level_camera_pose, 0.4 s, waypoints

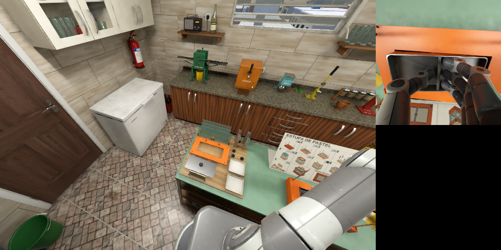R 815 866 204, 7 100 -3, -91 8 42, 15, tips 0 -20 174, 30 18 178, 0 18 178, -30 19 178. Base. Camera 934, 0 72 70, 100 0 0
R704716301507600497409508542015t500500500i500500500m500500500r500500500 B500500500

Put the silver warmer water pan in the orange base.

R703720300512599493410513541007t500503502i500493500m500493500r500493500
